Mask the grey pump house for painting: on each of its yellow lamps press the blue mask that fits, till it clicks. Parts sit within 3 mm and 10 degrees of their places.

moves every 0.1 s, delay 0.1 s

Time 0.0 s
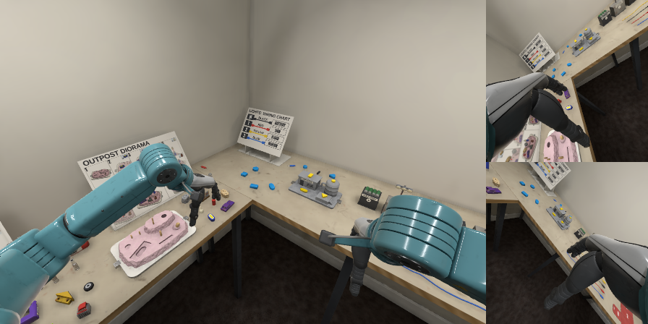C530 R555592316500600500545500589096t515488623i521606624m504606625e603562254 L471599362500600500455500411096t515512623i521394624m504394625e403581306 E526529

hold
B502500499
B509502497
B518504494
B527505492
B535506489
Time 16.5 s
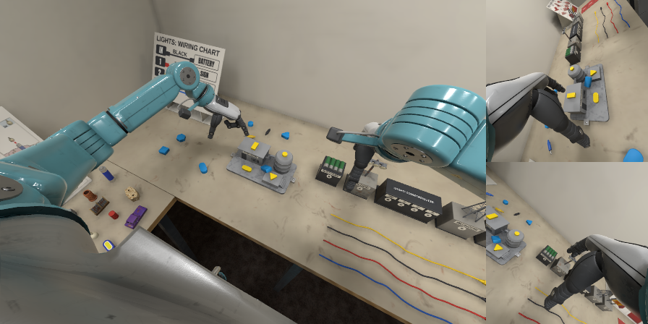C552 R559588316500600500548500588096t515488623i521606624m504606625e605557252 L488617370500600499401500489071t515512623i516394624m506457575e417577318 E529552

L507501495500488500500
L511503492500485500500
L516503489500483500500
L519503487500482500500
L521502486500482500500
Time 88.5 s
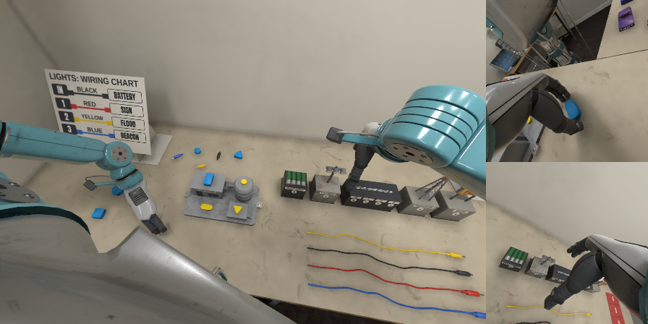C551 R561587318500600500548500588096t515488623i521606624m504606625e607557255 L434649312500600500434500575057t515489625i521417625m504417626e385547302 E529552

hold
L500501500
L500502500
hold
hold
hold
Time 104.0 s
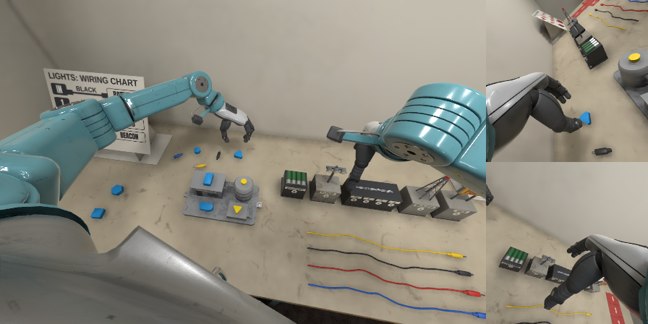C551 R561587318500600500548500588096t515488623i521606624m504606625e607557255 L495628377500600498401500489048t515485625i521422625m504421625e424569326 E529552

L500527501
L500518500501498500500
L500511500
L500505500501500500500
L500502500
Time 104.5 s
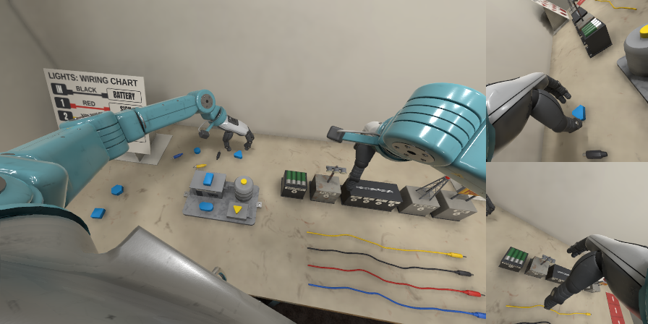C551 R561587318500600500548500588096t515488623i521606624m504606625e607557255 L496640379500600499401500483048t515485625i521422625m504421625e427574324 E529552

hold
hold
L500502500t500498500i500502500m500501500
L500505501t500494499i500504499m500503499
L500508501t500498500i500501500m500501500
L499510501t500494500i500503500m500503500
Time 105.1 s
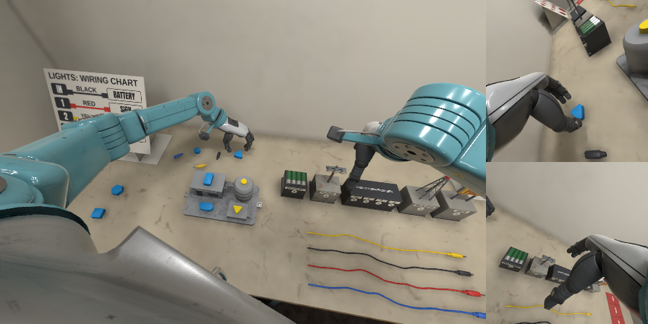C551 R561587318500600500548500588096t515488623i521606624m504606625e607557255 L496641379500600500401500483045t515483624i521423625m504423625e428575324 E529552

L500511501t499500500i500500501m500500501
L500511501t500495500i500503500m500502500
L500509500t500502500i500499500m500501500
L500507500m500501500
L500504500i500499500
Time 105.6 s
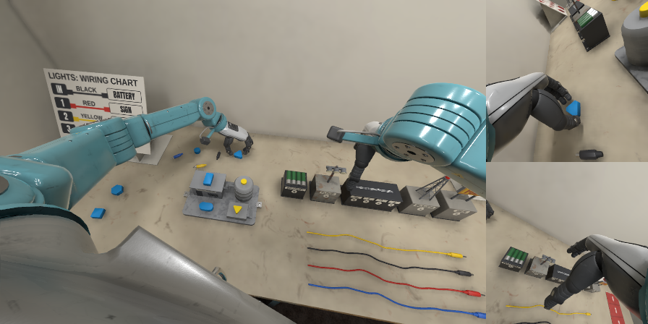C551 R561587318500600500548500588096t515488623i521606624m504606625e607557255 L496646379500600500401500483038t515478624i521426625m504425625e431577324 E529552

Lt500502500e501497501
hold
hold
hold
hold
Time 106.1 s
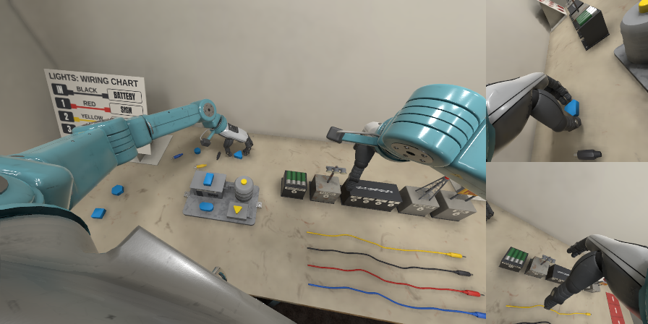C551 R561587318500600500548500588096t515488623i521606624m504606625e607557255 L496648379500600500401500483042t515482624i521425625m504425626e431577324 E529552

L500501500
hold
L500502500
L500502500
L500502500
L500502500
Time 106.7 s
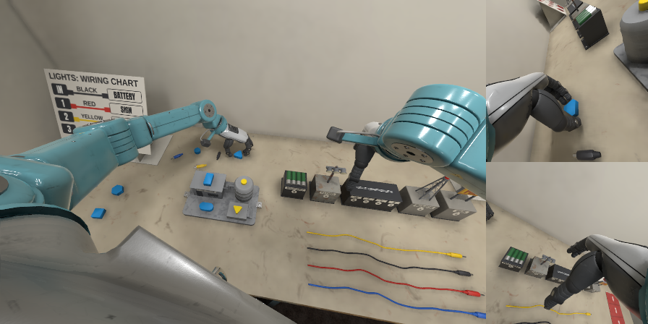C551 R561587318500600500548500588096t515488623i521606624m504606625e607557255 L496649379500600500401500483042t515482624i521425625m504425626e432577324 E529552

hold
L500501500
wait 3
Lt500494500i500505500m500506500
Lt500489500i500511500m500512500
Lt500497500i500503500m500502500
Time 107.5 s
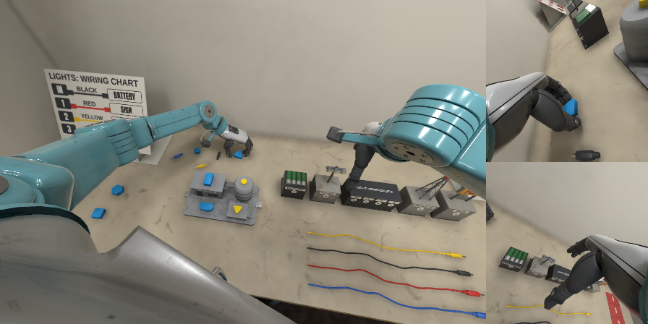C551 R561587318500600500548500588096t515488623i521606624m504606625e607557255 L496649379500600500401500483040t515481624i521426625m504426626e432577324 E529552

Lt500495499i500503499m500502499
Lt501491498i500504499m500502499
Lt501486497i500509498m500506498
hold
hold
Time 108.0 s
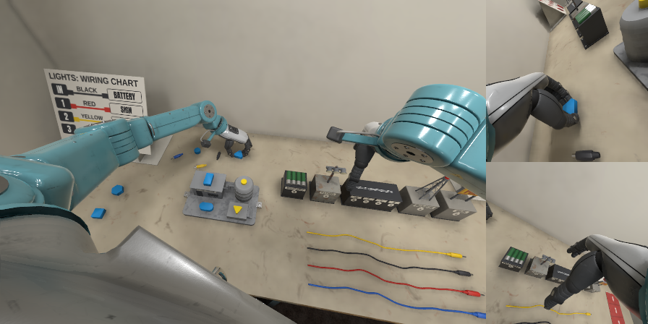C551 R561587318500600500548500588096t515488623i521606624m504606625e607557255 L496649379500600500401500483026t515473624i521432625m504432625e432577324 E529552

L500498500
L500496500
L500492500
L500488499
L500483499500503500500
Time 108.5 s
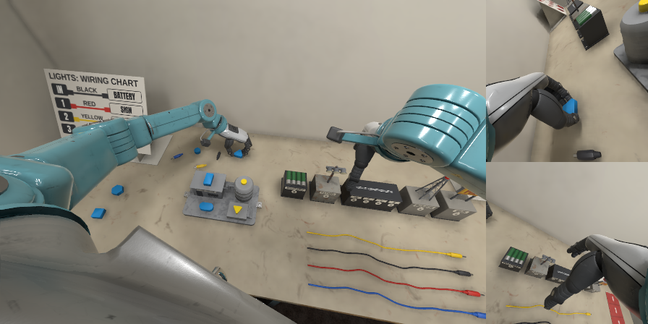C551 R561587318500600500548500588096t515488623i521606624m504606625e607557255 L496648379500600500401500483026t515473624i521432625m504432625e431577324 E529552

L500478499500506500500
L500473499500509500500
L500470496499512500500
L499469492499513500500
L499470486500513500500
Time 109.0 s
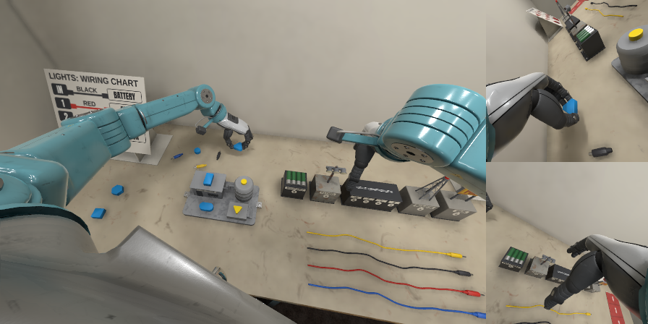C551 R561587318500600500548500588096t515488623i521606624m504606625e607557255 L496635378500600500400500496026t515473624i521432625m504432625e428572326 E529552

L499475478500513500500
L498481471499514500500
L498487467499514500500e483493497
L498490465499514500500
L498492463499513500500
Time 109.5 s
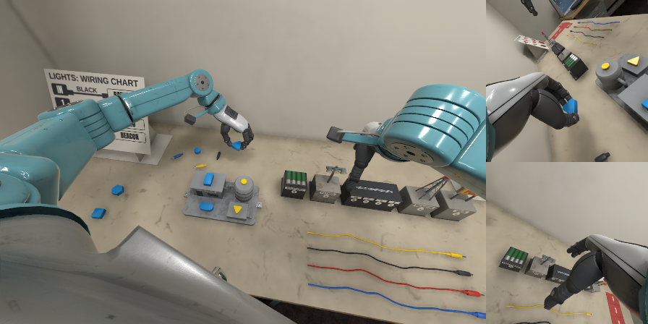C551 R561587318500600500548500588096t515488623i521606624m504606625e607557255 L495623366500600500402500520026t515473624i521432625m504432625e421568325 E529552

L498493462499513500500
L498495462500513500500
L499496464500514500500
L501497465499514500500
L501497465499513500500
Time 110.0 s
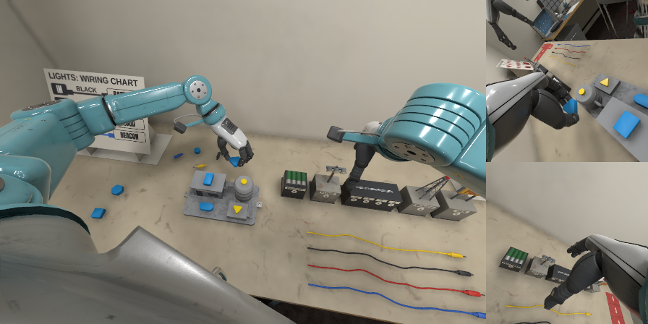C551 R561587318500600500548500588096t515488623i521606624m504606625e607557255 L494620346500600501410499543026t515473624i521432625m504432625e414566323 E529552

L502499464499513500500
L503501463499513500500
L503505464499511500500
L501510467500507500500
L500518476500503500500e498504496
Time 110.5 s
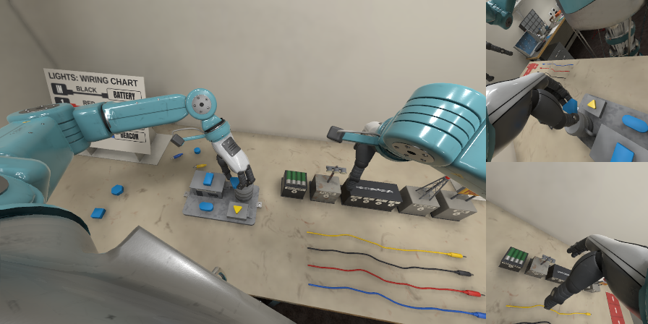C551 R561587318500600500548500588096t515488623i521606624m504606625e607557255 L495620328500600500422500563026t515473624i521432625m504432625e412567321 E529552

L500525486
L501527494
L501525498
L500519500
L500515500
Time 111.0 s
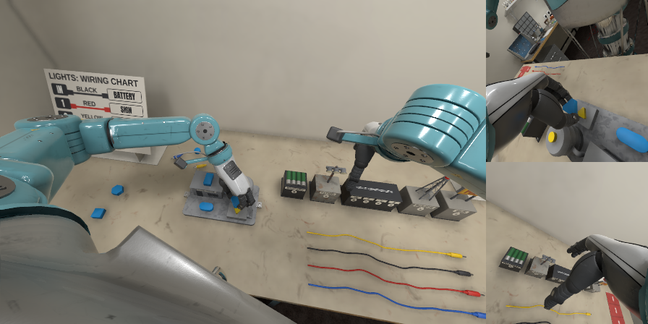C551 R561587318500600500548500588096t515488623i521606624m504606625e607557255 L496632320499600500424500565026t515473624i521432625m504432625e413571319 E529552

L500510500
L500506500
L500503501
hold
L500500500
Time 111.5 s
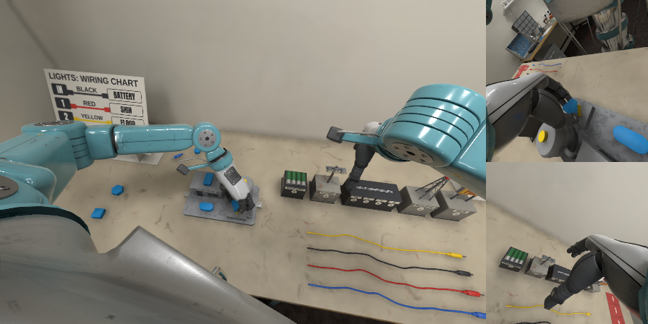C551 R561587318500600500548500588096t515488623i521606624m504606625e607557255 L496637320500600500424500565026t515473624i521432625m504432625e413573318 E529552

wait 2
L500501500
L500502500
L501504500
L501505500
L501505500
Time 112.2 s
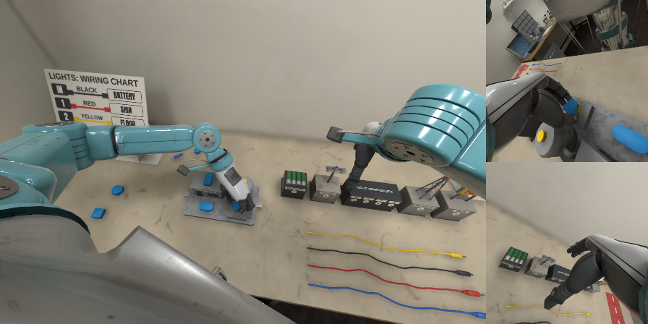C551 R561587318500600500548500588096t515488623i521606624m504606625e607557255 L496638320500600500424500565026t515473624i521432625m504432625e414574318 E529552

L500504500
L500504500
L500503500
hold
hold
